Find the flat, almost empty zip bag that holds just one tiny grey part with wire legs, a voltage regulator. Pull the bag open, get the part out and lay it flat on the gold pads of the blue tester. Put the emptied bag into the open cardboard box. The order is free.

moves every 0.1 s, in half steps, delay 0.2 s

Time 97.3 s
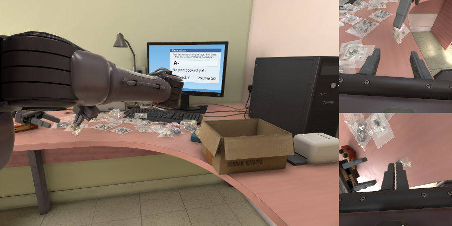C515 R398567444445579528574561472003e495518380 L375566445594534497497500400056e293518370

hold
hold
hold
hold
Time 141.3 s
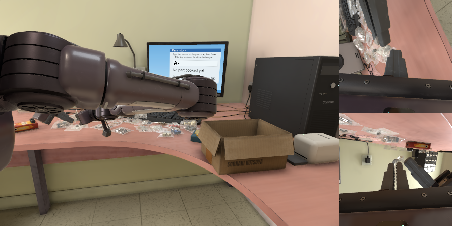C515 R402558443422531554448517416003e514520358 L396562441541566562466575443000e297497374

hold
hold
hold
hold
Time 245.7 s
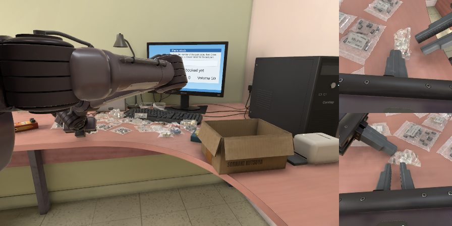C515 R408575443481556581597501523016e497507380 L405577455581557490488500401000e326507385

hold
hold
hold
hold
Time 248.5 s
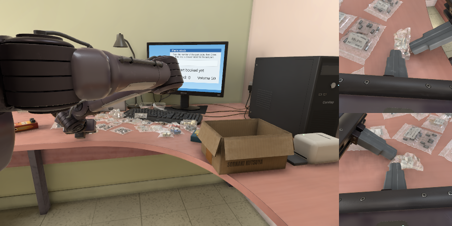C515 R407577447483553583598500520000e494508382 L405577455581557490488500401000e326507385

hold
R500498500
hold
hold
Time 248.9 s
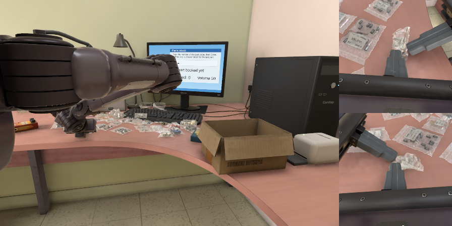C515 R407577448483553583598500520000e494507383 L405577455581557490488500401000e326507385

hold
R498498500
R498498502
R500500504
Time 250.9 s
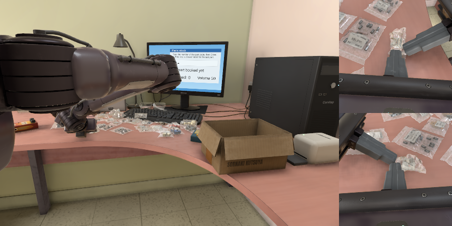C515 R407577450483553583598500520000e493507383 L405577455581557490488500401000e326507385

hold
hold
hold
hold
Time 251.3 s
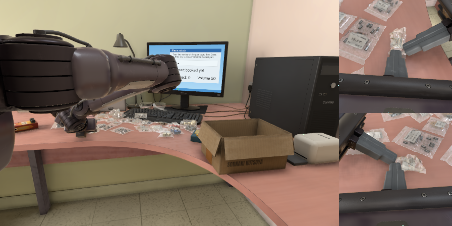C515 R407577450483553583598500520000e493507383 L405577455581557490488500401000e326507385

hold
hold
hold
hold
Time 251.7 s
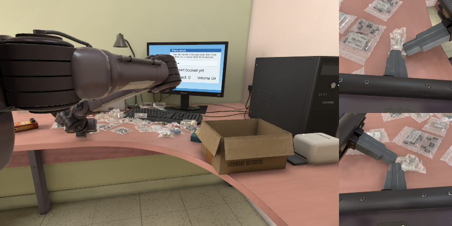C515 R407577450483553583598500520000e493507383 L405577455581557490488500401000e326507385

hold
hold
hold
hold
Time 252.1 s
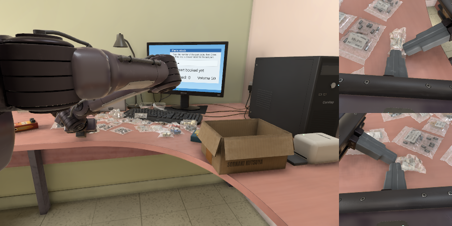C515 R407577450483553583598500520000e493507383 L405577455581557490488500401000e326507385

hold
hold
hold
hold
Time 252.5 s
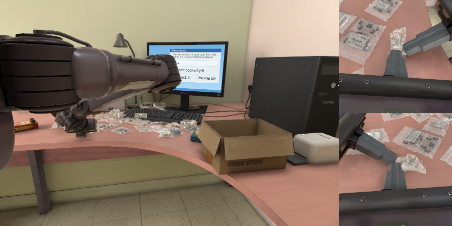C515 R407577450483553583598500520000e493507383 L405577455581557490488500401000e326507385

hold
hold
hold
R503496490500500500524
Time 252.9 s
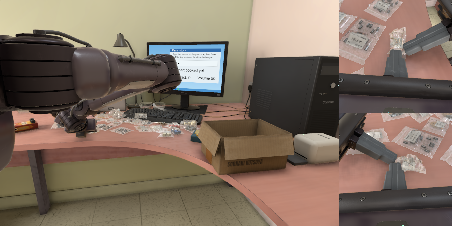C515 R407577450483553583598500520000e493507383 L405577455581557490488500401000e326507385

R504492480
R506492479
R504492478
hold
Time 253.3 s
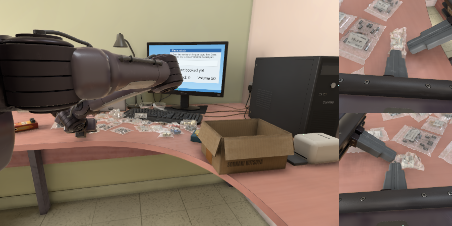C515 R408576447483553583598501520014e495507382 L405577455581557490488500401000e326507385

R500498496
hold
hold
hold
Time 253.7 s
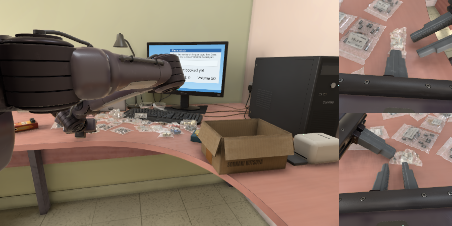C515 R408576445483553583598501520024e496507381 L405577455581557490488500401000e326507385

hold
hold
hold
R504492498488504499540 L500494498500504500500
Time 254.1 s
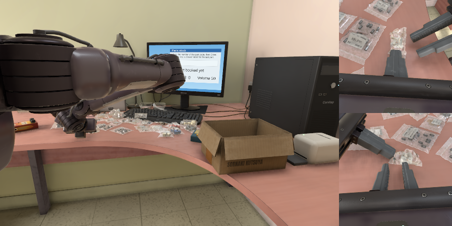C515 R408576445483553583598501520024e496507381 L405577455581557490488500401000e326507385

R510486499474510497540 L500488500500506498500
R516486500468512494540 L502486500500508498500
R516484500468514494540e465492528 L502486500500510498500
R514486498466514496540 L508488501500512496500
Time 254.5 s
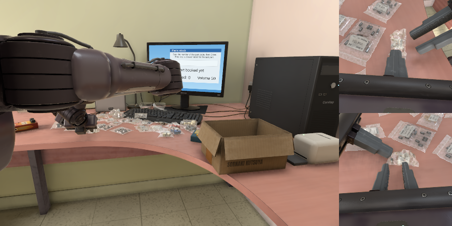C515 R411573446490568573599501513038e493511383 L406575456581557486483500401000e328509386

R512488497464514496540e463474528 L514494504498514496500
R512492499464514496540e459458526 L514498502498512498500
R510494499468516496534e457448521 L508502497
R508498499468516494500e451450521 L501504494
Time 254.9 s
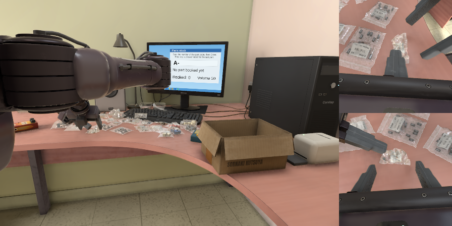C515 R414571446498583556600500504089e485504388 L408575457581555479475499403000e340517385

R506500501466516494500e445454520 L497506494
R506502501468516496500e446456516 L499506494
R506506501468516496500e444464514 L501506492
R506506501468516494500e434472515 L499502492
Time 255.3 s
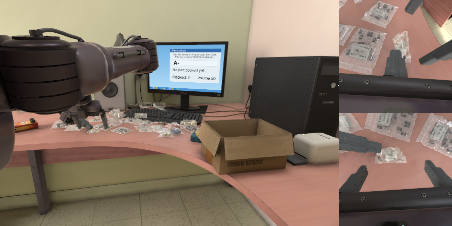C515 R415572447507594533600496491108e475493391 L409577458581555478475499403000e344520385

R506504501468516494500e428472512 L497500492
R502500500478510498500
hold
R500500498498500500500
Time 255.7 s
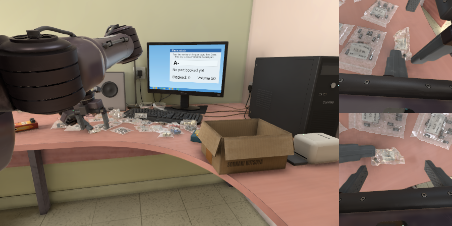C515 R417573447512599511598490482108e463487393 L409577458581554478475500403000e344521384

hold
hold
hold
hold
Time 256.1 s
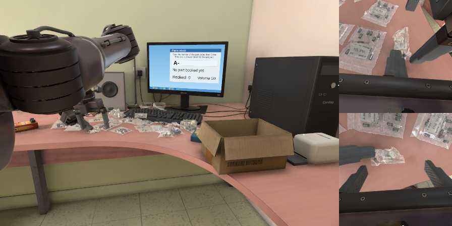C515 R417573447512599510598490482108e462487393 L409577458581555478475499403000e344521384

hold
hold
hold
hold
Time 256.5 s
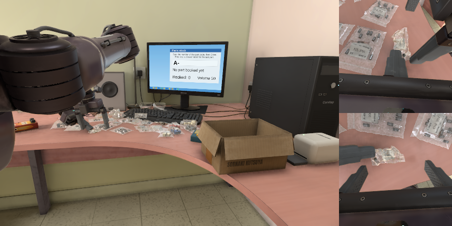C515 R417573447512599510598490482108e462487393 L409577458581554478475499403000e344521384

hold
hold
hold
hold
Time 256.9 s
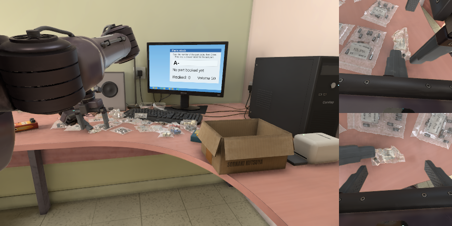C515 R417573447512599510598490482108e462487393 L409577458581554478475499403000e344521384

hold
hold
hold
hold
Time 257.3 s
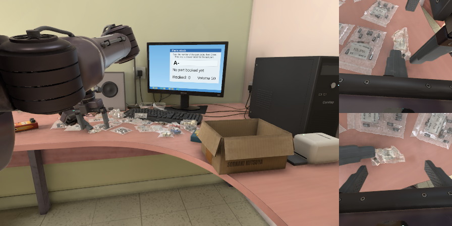C515 R417573447512599510598490482108e462487393 L409577458581554478475499403000e344521384

hold
hold
hold
hold
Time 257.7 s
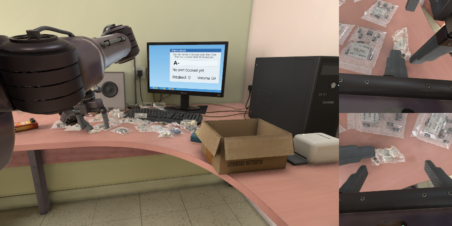C515 R417573447512599510598490482108e462487393 L409577458581554478475499403000e344521384

hold
hold
hold
hold
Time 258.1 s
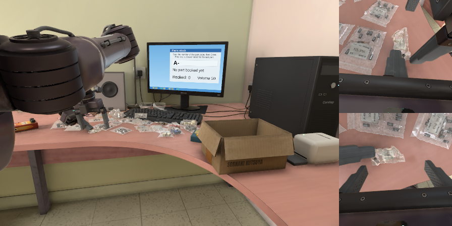C515 R417573447512599510598490482108e462487393 L409577458581554478475499403000e344521384

hold
hold
hold
hold
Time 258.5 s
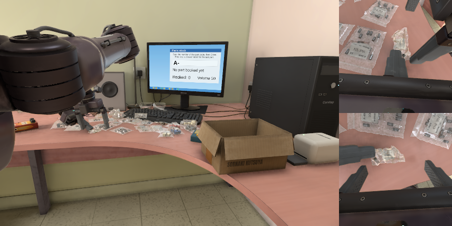C515 R417573447512599510598490482108e462487393 L409577458581554478475499403000e344521384

hold
hold
hold
hold
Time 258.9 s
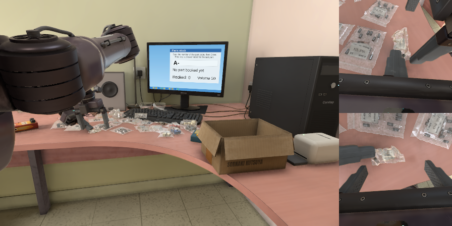C515 R417573447512599510598490482108e462487393 L409577458581554478475499403000e344521384

hold
R502504500e492498501
R502510502e490498501
R502510502e490498501
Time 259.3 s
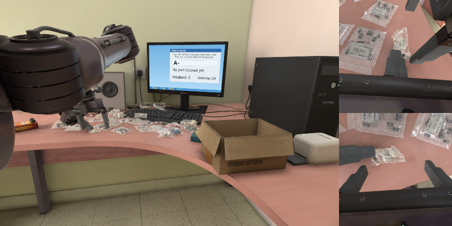C515 R417574448512599510598490482108e462487393 L409577458581555478475499403000e344521384

R502508502e490498501
R502508502e490498501
R502508500e490498501
R500506500e490498501
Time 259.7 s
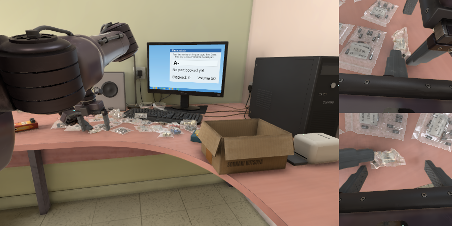C515 R417576449512599510598490482108e461486393 L409577458581555478475499403000e344521384

R500504498e490498501
R500502498e492500501
R500504498
hold
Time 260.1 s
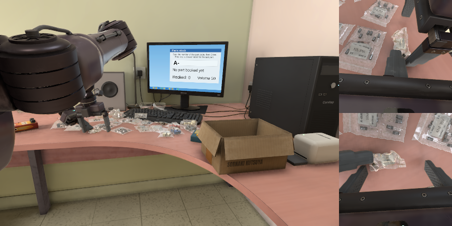C515 R418578449512599510598490482108e460485393 L409577458581555478475499403000e344521384

hold
hold
hold
hold
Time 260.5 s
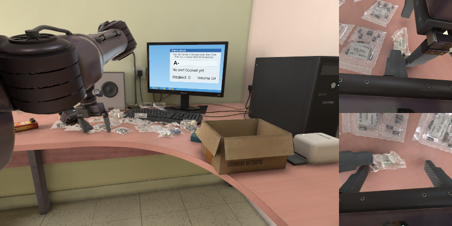C515 R418578449512599510598490482108e460485393 L409577458581555478475499403000e344521384

hold
hold
hold
hold
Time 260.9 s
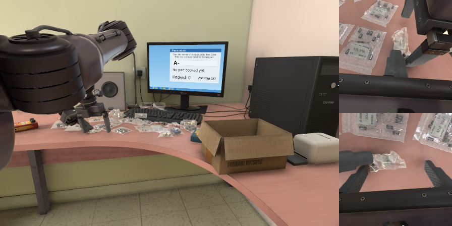C515 R417578449512599510598490482108e460485393 L409577458581555478475499403000e344521384

hold
hold
hold
hold
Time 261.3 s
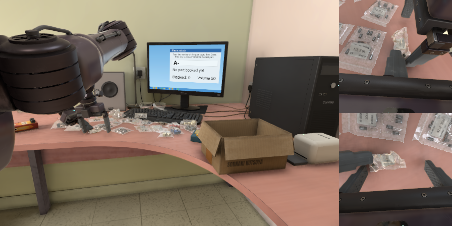C515 R418578449512599510598490482108e460485393 L409577458581555478475499403000e344521384

hold
hold
hold
hold
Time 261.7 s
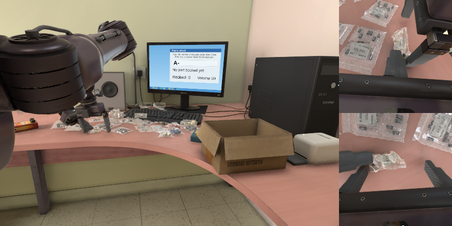C515 R418578449512599510598490482108e460485393 L409577458581555478475499403000e344521384

hold
R500490498
R502484498
R506486501
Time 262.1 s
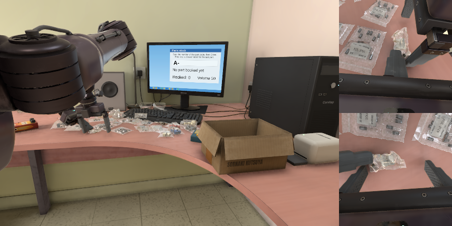C515 R418577449512599510598490482108e460485393 L409577458581555478475499403000e344521384

R508494499
R510498499
R508500501
R504502500
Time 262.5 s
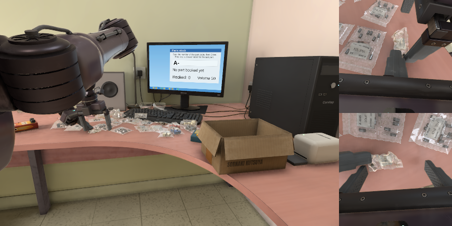C515 R419576449512599510598490482108e461484393 L409577458581555478475499403000e344521384

R502504498
R500504498
R500506498
R500506498
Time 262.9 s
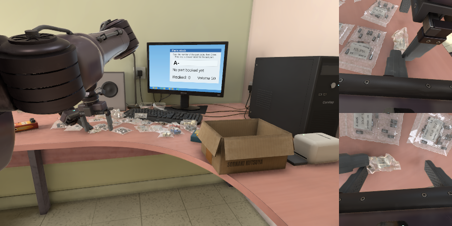C515 R420577450512599510598490482108e461484393 L409577458581555478475499403000e344521384

R500504498
hold
R498500498
hold
